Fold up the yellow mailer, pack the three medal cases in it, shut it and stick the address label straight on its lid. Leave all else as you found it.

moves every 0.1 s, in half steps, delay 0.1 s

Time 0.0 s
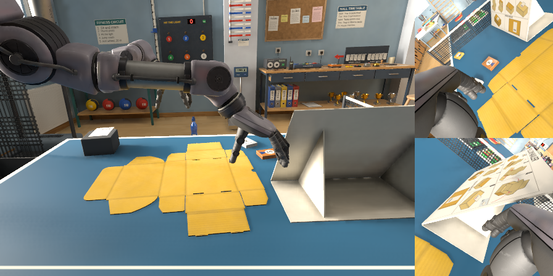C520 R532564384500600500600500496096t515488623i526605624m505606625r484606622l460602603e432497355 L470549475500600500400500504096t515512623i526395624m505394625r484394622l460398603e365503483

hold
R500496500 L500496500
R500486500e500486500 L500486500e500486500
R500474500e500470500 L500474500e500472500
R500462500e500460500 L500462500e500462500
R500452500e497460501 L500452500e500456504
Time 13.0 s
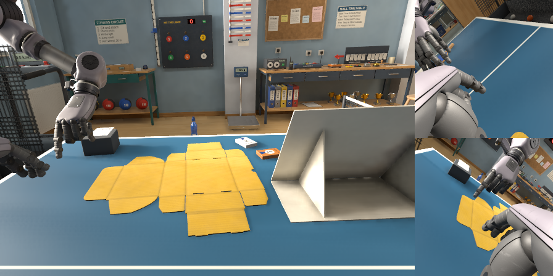C520 R411554338505599514521485597096t515488623i526605624m505606625r484606622l460602603e345463307 L413559403500600500521500598071t515512623i526396624m505457575r489460566l473462560e356471443

R498500499499500502500
hold
hold
hold
Rm500495500r500499500
Rm500471496r502482501l501495503
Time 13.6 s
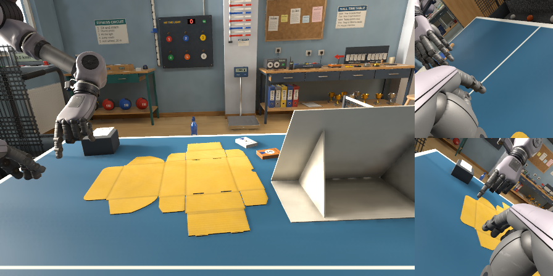C520 R410554338503599513522486597096t515488623i526605624m505606625r484606622l460602603e344463307 L413559403500600500521500598071t515512623i526396624m505457575r489460566l473462560e356471443

Rm500447477r504452490l507468506
Ri500499500m500449460r505439461l512441488
Rm500471457r503459450l510446461
Rm500491473r501485463l505473453
Rm500499490r500498482
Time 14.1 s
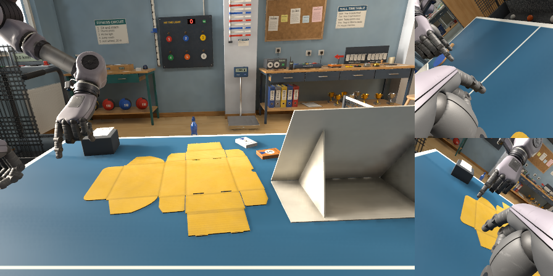C520 R410554338503599513522486597072t515488623i526604625m505544581r489540578l473537579e344463307 L413559403500600500521500598071t515512623i526396624m505457575r489460566l473462560e356471443

Rm500499497r500500492l500500491
Rl500500497
B504501502
B512503505
B522506509
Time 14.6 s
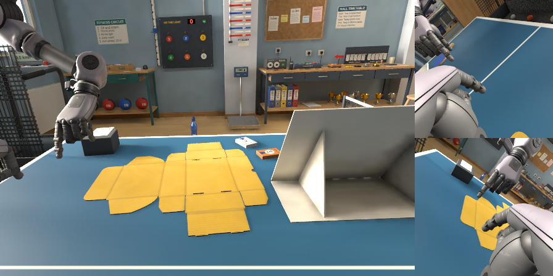C520 R410554338503599513521486597071t515488623i526604624m505543575r489540566l473537560e345463307 L414559403500600500521500598071t515512623i526396624m505457575r489460566l473462560e356471444

B531509512
B540512516
B547514519
B553515522
B560517524
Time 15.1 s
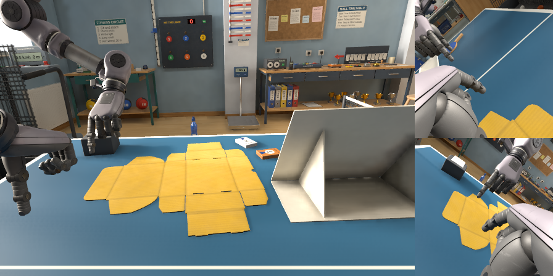C520 R433554346502599513516486598071t515488623i526604624m505543575r489540566l473537560e367463310 L433559411500600500516500599071t515512623i526396624m505457575r489460566l473462560e371471447

B564519526
B566520527
B567520527
B567520527
B565519527
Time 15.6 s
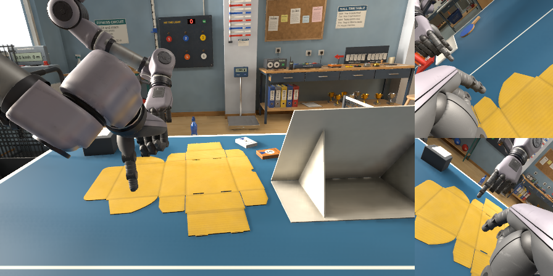C520 R473554361501599514506486599071t515488623i526604624m505543575r489540566l473537560e409463319 L466559426500600500506500600071t515512623i526396624m505457575r489460566l473462560e400471456

B562518525
B557517523
B553516522
B546514519
B539511516
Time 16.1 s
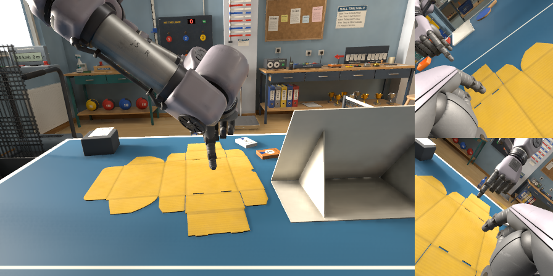C520 R507554379500599514497486599071t515488623i526604624m505543575r489540566l473537560e448463331 L494559443500600500497500600071t515512623i526396624m505457575r489460566l473462560e427471467

B531509513
B521506509
B511503504
hold
hold
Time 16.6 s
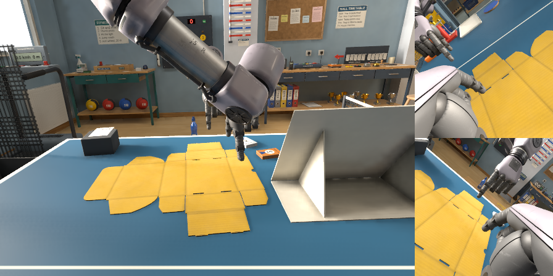C520 R519554386499599514494486599071t515488623i526604624m505543575r489540566l473537560e465463338 L505559450500600500494500600071t515512623i526396624m505457575r489460566l473462560e438471472

hold
hold
hold
R500504500 L500504500
R500514500e500514500 L500514500e500514500
R500530500e498530499 L500530500e498532499
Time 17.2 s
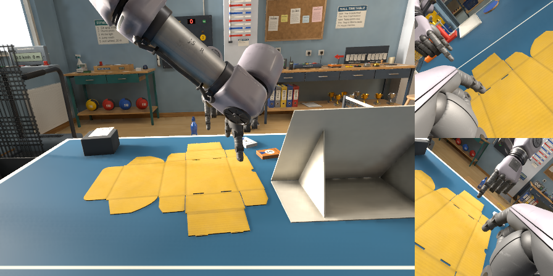C520 R519555386499599514494486599071t515488623i526604624m505543575r489540566l473537560e465463338 L504559449500600500494500600071t515512623i526396624m505457575r489460566l473462560e438471472

R500544500e500544500 L500544500e500544500
R500554500e504548505 L500554500e503546502
R500552500e504546505 L500550500e503544502
R500544500e501542503 L500544500e502542501
R500540500e500540500 L500540500e500540500
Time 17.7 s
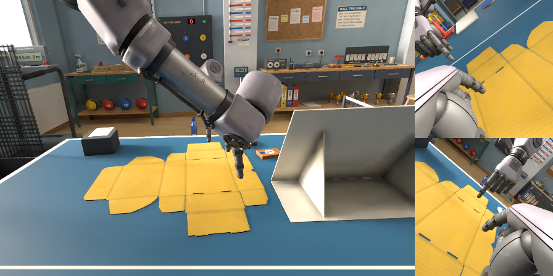C520 R519566386499599514494486599071t515488623i526604624m505543575r489540566l473537560e465474339 L504570449500600500494500600071t515512623i526396624m505457575r489460566l473462560e439482472

R500540500e500540500 L500540500e500542500
R500538500e498540499 L500538500e498540499
R500528500e497536493 L500530500e494538499
R500516500e495524492 L500516500e494528499
R500504500
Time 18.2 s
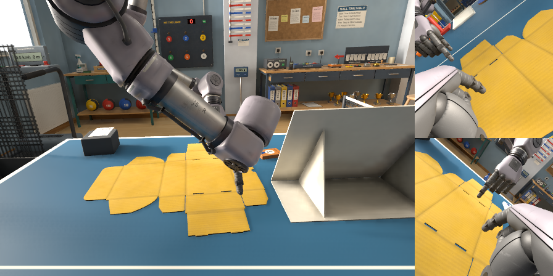C520 R519576386499599514494486599071t515488623i526604624m505543575r489540566l473537560e465484338 L504581449500600500494500600071t515512623i526396624m505457575r489460566l473462560e439492472

hold
hold
hold
R502508501t500501500i500496501 L497532501
R506514501t500504501i499491501 L496562502
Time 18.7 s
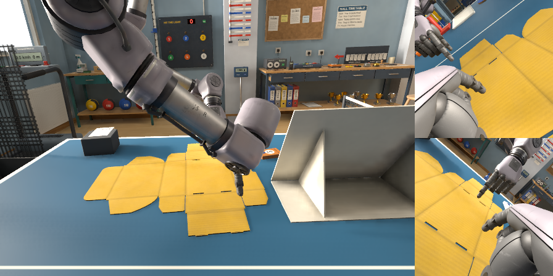C520 R519577386499599514494486599071t515488623i526604624m505543575r489540566l473537560e465485337 L504581449500600500494500600071t515512623i526396624m505457575r489460566l473462560e438494472

R508516502t500507501i499489501 L498564503
R506516501t500509501i499489500 L501552503500500500500
R504516500t500510501i499490495 L500536500
R506516501t500510497i499490490 L498526499
R506516501t500511492i500491487 L491514499
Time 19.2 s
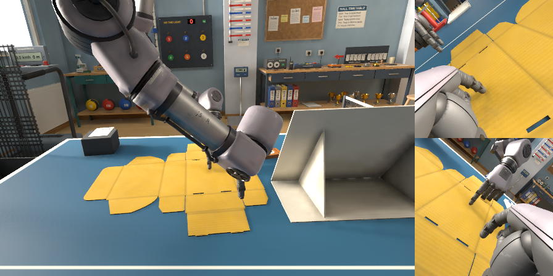C520 R520581386499599514494486599052t515498625i524588624m505543575r489540566l473537560e467487340 L504595450500600500494500600071t515512623i526396624m505457575r489460566l473462560e446497475

R507516500t500511487i499491489 L479508499
R505516499t500510487i500496494 L460508497
R504516500t500505496i500501500 L442508495
R500516500t500507500i499493498m500500498r500500498l500501499 L434508497
R502516501t500500498i500498499m500501500r500499500l500501500 L438508498t503498501
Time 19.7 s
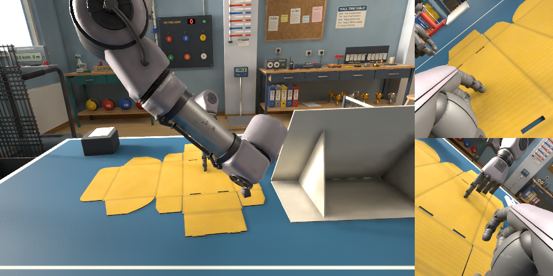C520 R523585386499599514494486599030t515515611i524577610m505543575r489540566l473537560e470490342 L498596449500600500493500600073t513513622i526394624m505457575r489460566l473462560e442495474

R504516500500498500500t500500498i500499499r500500501 L462514498i500503501
R504514500t501504498i500496499m500500499r500500499l500500499 L487518499t504498501
R503508499t500499499i500501501m500499500r500501500l500499500 L496520500t504497501i499505501
Ri500501500 Lt504496502i499507502
Rt499499499i500504501m500500501r500500501 Lt504496502i499509503
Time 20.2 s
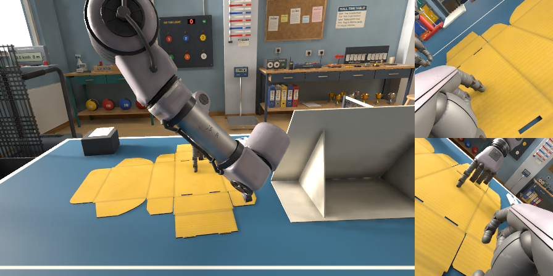C520 R524589387499599514493486599024t516519609i523571609m505543573r489540565l473538559e473491345 L492596449500600499493501600075t514514622i526393623m505457575r489460566l473462560e438494474

Lt505495502i499511503
Rt500501500 Li499512503
Lt505494502i499514503
R497500498 Lt505493503i499515504
Lt505492503i498516504
hold
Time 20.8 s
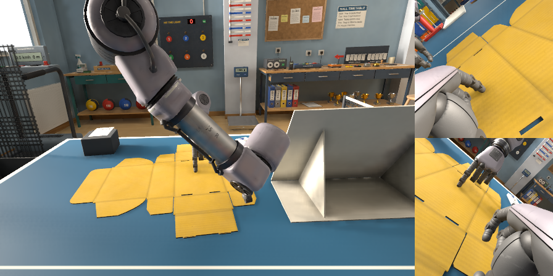C520 R523589386499599514493486599027t515518609i523575610m505543574r489540566l473537559e473492345 L492596448500600498494501600075t514515622i526394624m505457575r489460566l473462560e438494474

R498498499 Lt505491503
Lt505490504
hold
R502512501 Lt505489504
R506532506500498500500
R508546510500496500500 Lt506488504
R507550511500496500500 Lt506488504
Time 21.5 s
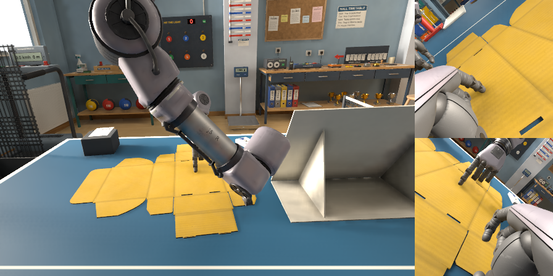C520 R524592387499599514493486599027t515518609i523575610m505543574r489540566l473537559e475493346 L492596448500600499494501600074t515515622i526394624m505457575r489460566l473462560e438494474

R504538512 Lt506487504
R501518514
R498506515
R496506518 Lt505486504
R495502516
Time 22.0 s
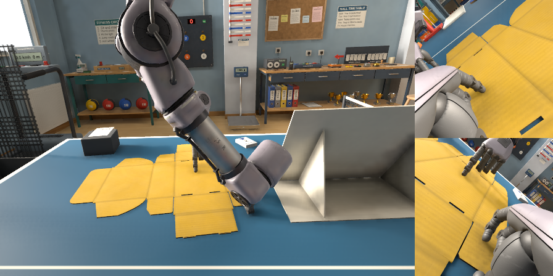C520 R525599390499599513491487599027t516517607i523575610m505543574r489540566l473537559e481496352 L492596448500600499494501600074t515515622i526394624m505457575r489460566l473462560e438494474

R495494511 Lt505485504
R495482509t499502501
R496466507504500500500 Lt506484504
R497454512506500501500t500504500
R497452520506500501500t500505499 Lt505483505
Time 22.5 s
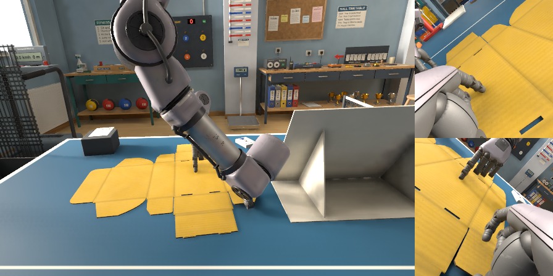C520 R525595391499599514491486599030t515515610i523575610m505543574r489540566l473537559e478495351 L492596448500600499494501600074t515514622i526394624m505457575r489460566l473462560e438494474

R495456527508500502500t500506499
R494460536509500501500t500507498
R495466544509500501500 Lt506482505
R493474550509500501500t501508499
R493486554 Lt506481505
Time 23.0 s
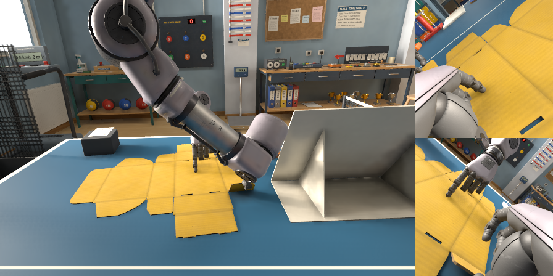C520 R524584398498598519491481598028t515516608i523575610m505543574r489540566l473537559e472493350 L492596448500600499494501600074t515514622i526394624m505457575r489460566l473462560e438494474

R492496559506500501500t500506500
R490506559
R490514555t499499502 L493520500t505481504
R493516550500500500500t500499501
R495524546497500501500t500498501
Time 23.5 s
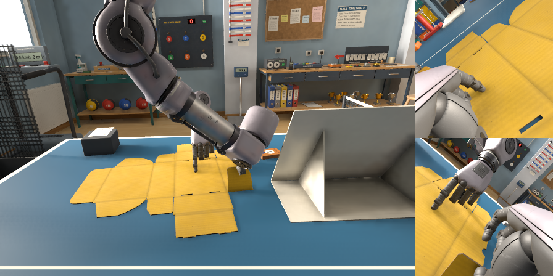C520 R523583412498597522491477597022t515522608i523575610m505543574r489540566l473537559e470495358 L492596449500600500494500600073t515513623i526393624m505457575r489460566l473462560e438494474

R496530542496500500500t500498500
R495536535496500500500t500497500
R496542530496500500500
R495546523496500500500t500498500
R496538514
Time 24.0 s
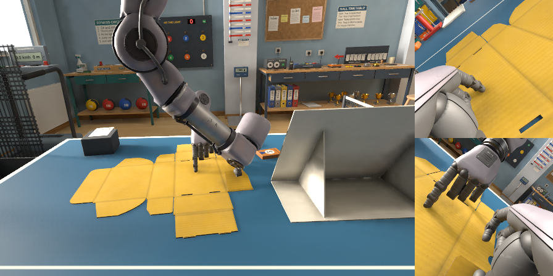C520 R522592423498598519491481598025t516519608i523575610m505543574r489540566l473537559e474497369 L492596449500600500494500600073t515513623i526393624m505457575r489460566l473462560e438494474

R498518503498500499500t500499500 Lt505481504
hold
R497504501
R496486502
R497452505t499499502
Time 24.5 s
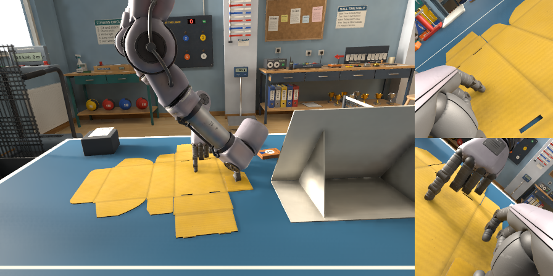C520 R522596425499599517491483598026t516518607i523575610m505543574r489540566l473537559e477498371 L492596449500600500494500600073t515513623i526393624m505457575r489460566l473462560e438494474

R498422496
R500410481t500501501
R494410464t500501500 Lt504482504
R481420451 Lt504483504
R458442442t500500499 Lt504485504
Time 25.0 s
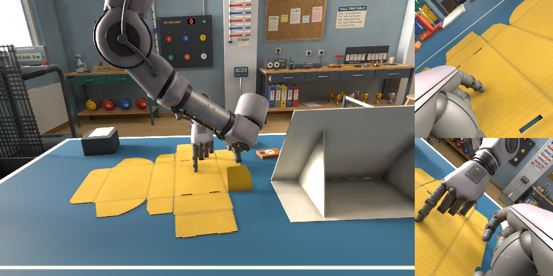C520 R522578422499598517491483598027t515518609i523575610m505543574r489540566l473537559e465494365 L492596449500600500494500600073t515513623i526393624m505457575r489460566l473462560e438494474

R434470439499500502500 Lt504486504
R416490437
R412500441497500501500 Lt504486503
R412502441
R415502443
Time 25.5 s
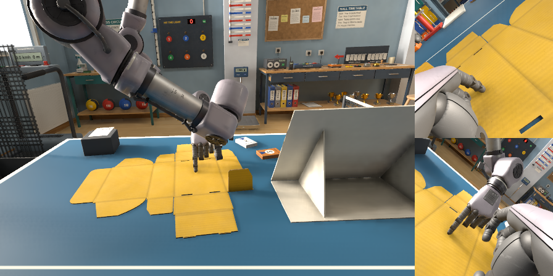C520 R505570407498599516491484598027t515518608i523575610m505543574r489540566l473537559e451484350 L492596449500600499494501600073t515513623i526394624m505457575r489460566l473462560e438494474

R413502440 Lt504486504
R416502442498500499500 Lt504487504
R414504441
R415504443497498501500
R420518447
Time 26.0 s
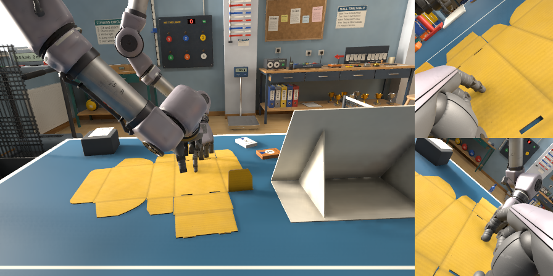C520 R482570392499599515491485598027t515518608i523575610m505543574r489540566l473537559e439470341 L492596449500600499494501600073t515513623i526394624m505457575r489460566l473462560e438494474

R432542454498500499500
R453568469
R478586486497500501500
R495576497
R500536500
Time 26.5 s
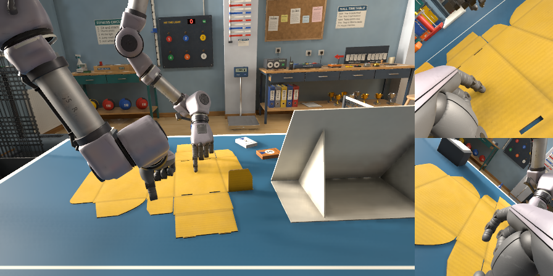C520 R468584382499599514491486599027t515518608i523575610m505543574r489540566l473537559e439471343 L492596449500600499494501600073t515513623i526394624m505457575r489460566l473462560e438494474

hold
hold
hold
R498500499
hold
Lt503487504
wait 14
Lt504487503
hold
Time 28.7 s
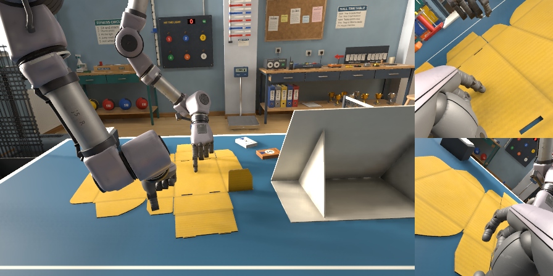C520 R468589382498599514490486599027t515518608i523575610m505543574r489540566l473537559e441474345 L492596449500600499494501600073t515513623i526394624m505457575r489460566l473462560e438494474

hold
R497514501
R499534502 Lt504486504
R500548504
R500552504
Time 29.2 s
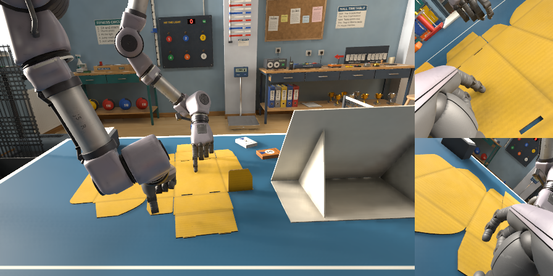C520 R467592382498599514490486599027t515518608i523575610m505543574r489540566l473537559e443476347 L492596449500600499494501600073t515514622i526394624m505457575r489460566l473462560e438494474

R498540508 Lt504485504
R498518511
R497506517
R496506521 Lt504484504
R497502517t500500502
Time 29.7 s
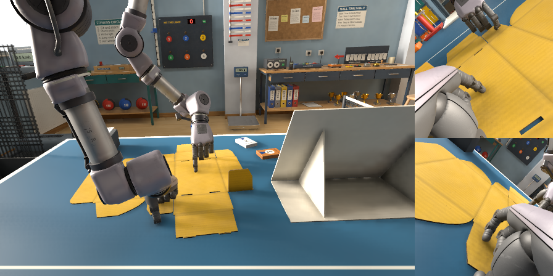C520 R467599384498599513490487599027t515518607i523575610m505543574r489540566l473537559e447482351 L492596448500600499494501600073t515514622i526395624m505457575r489460566l473462560e438494474

R497494512
R498480511504500500500 Lt504483504
R499464509t501504500
R497454512507500500500
R496452521509500501500t500506499 Lt504483505
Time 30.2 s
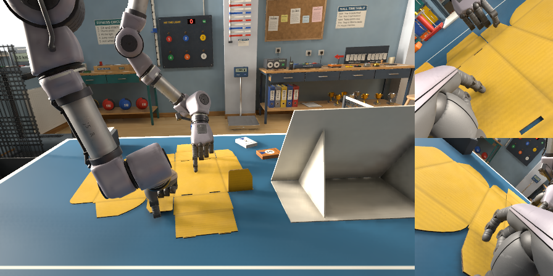C520 R467595386498599513490487599030t516514610i523575610m505543574r489540566l473537559e444479351 L492596448500600499494501600073t515514622i526395624m505457575r489460566l473462560e438494474

R496456530509500501500t500507498 Lt505482505
R496462537507500500500t500508498
R495468546509500501500t501508498
R495476551508500502500t501508499 Lt504482505
R494486555508500502500t501508499 Lt504481505
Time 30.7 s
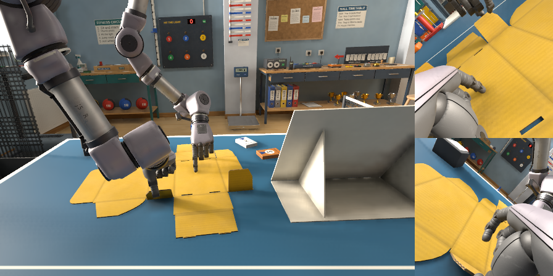C520 R467584392498598519490481598029t515516608i523575610m505543574r489540566l473537559e437473350 L492596448500600499494501600072t515513622i526395624m505457575r489460566l473462560e438494474

R494496560509500501500
R492508559t500503501
R493512557500500500500t500500501
R495518551t500499501 Lt504483504
R494526545497500501500t500497501
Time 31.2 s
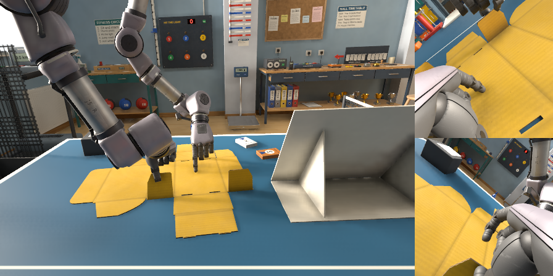C520 R465583407498597522490478597021t516523608i523575610m505543574r489540566l473537559e435474359 L492596449500600499494501600072t515512623i526394624m505457575r489460566l473462560e438494474

R495532539496500500500t500497501 Lt504484504
R494536536496500500500t500497501
R496540530496500500500t500497500
R497546524496500500500
R499536513
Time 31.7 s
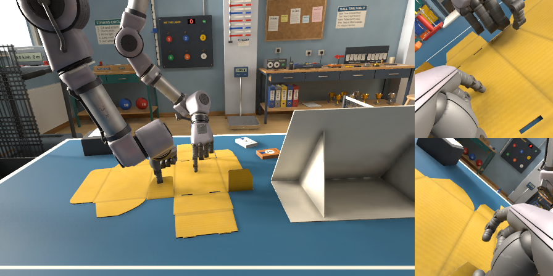C520 R464592418498598519490481598026t516519609i523575610m505543574r489540566l473537559e439480369 L492596449500600499494501600072t515513623i526394624m505457575r489460566l473462560e438494474

R498518503t499499500
R497506501
hold
R499480502
R500444504t500499502 Lt504483504
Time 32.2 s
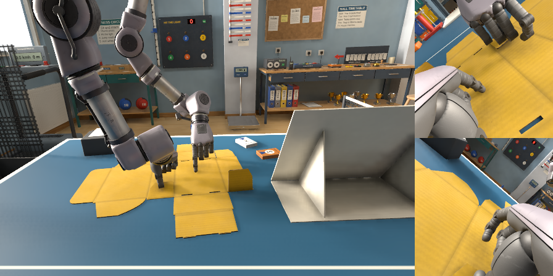C520 R464596419498599517490483598026t515518607i523575610m505543574r489540566l473537559e442482371 L492596449500600499494501600072t515513623i526394624m505457575r489460566l473462560e438494474

R499414495t500500501
R500406477
R508412456
R520424437500500500500
R536450421
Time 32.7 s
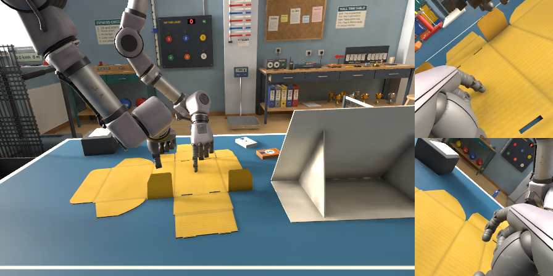C520 R465576415498598517490483598027t515517609i523575610m505543574r489540566l473537559e430470365 L492596449500600499494501600072t515512623i526394624m505457575r489460566l473462560e438494474

R550478411
R559496407498500499500
R562500406
R560500410497500501500
R558502409
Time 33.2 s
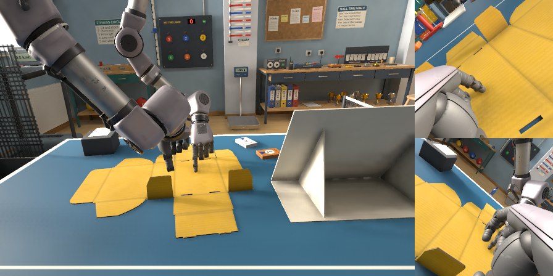C520 R478570393499599517490483598027t515517609i523575610m505543574r489540566l473537559e437468342 L492596449500600499494501600072t515512623i526394624m505457575r489460566l473462560e438494474

R558502409497500498500
R557502411497500498500
R554516416
R552536419497500501500
R534562444
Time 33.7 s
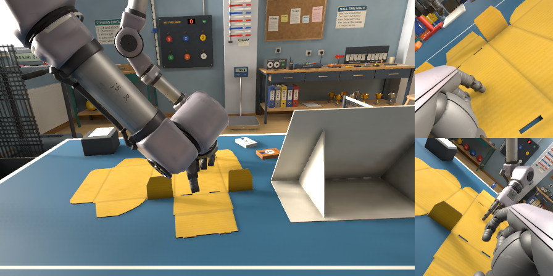C520 R494571369498599515490485598027t515517609i523575610m505543574r489540566l473537559e452468325 L492596449500600499494501600072t515512623i526394624m505457575r489460566l473462560e438494474

R516588470
R500574496498500499500
R497538501
hold
hold
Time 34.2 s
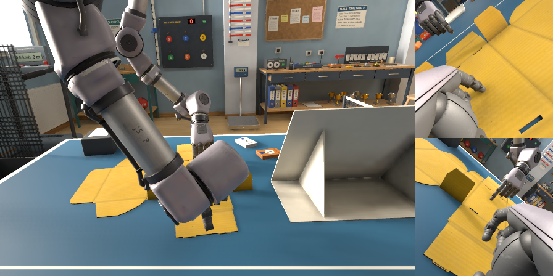C520 R499587362499599514490485598027t515517609i523575610m505543574r489540566l473537559e461479331 L492596449500600500494500600072t515512623i526394624m505457575r489460566l473462560e438494474

R498502499
R497514501
R499530502 Lt504484504
R499538502
R499538502 Lt504485504
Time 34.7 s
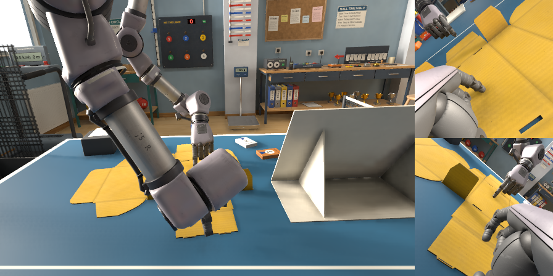C520 R499592362499599514490486599027t515517609i523575610m505543574r489540566l473537559e463482333 L492596449500600500494500600072t515512623i526394624m505457575r489460566l473462560e438494474

R499538502
R499536502
R499522506
R497508510 Lt504486504
R495506516
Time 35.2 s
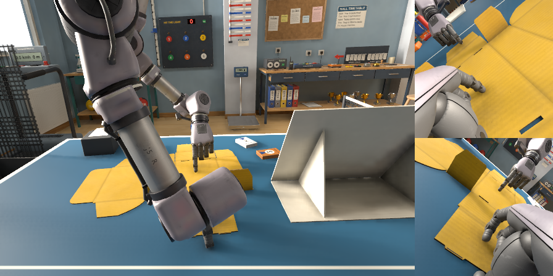C520 R499599363499599513490486599027t515517608i523575610m505543574r489540566l473537559e468487338 L492596449500600499494501600072t515513623i526394624m505457575r489460566l473462560e438494474

R496504518
R496498514t501501501
R498488508
R499472506t501502501
R497458510t500503500 Lt503486504
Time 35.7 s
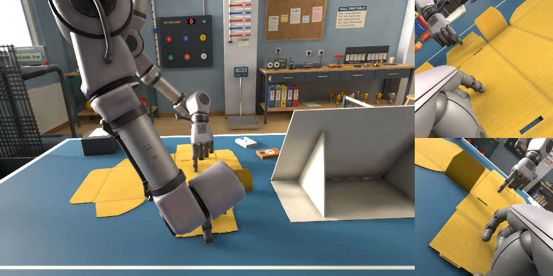C520 R499597365499599513490487599029t516515609i523575610m505543574r489540566l473537559e466486339 L492596449500600499494501600072t515513623i526395624m505457575r489460566l473462560e438494474

R496452518t500504500
R496452526t500506499
R495456535
R495462544t500508498
R494472548t501508498
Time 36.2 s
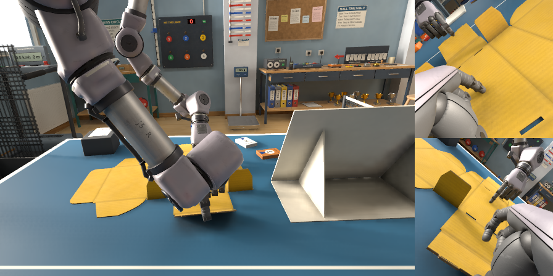C520 R498586370499599513490487599030t515514610i523575610m505543574r489540566l473537559e458480334 L492596448500600499494501600072t515513623i526395624m505457575r489460566l473462560e438494474

R494480552t501509498
R493488557t501509499
R492498559 Lt503485504
R492508556
R492516547t500501501
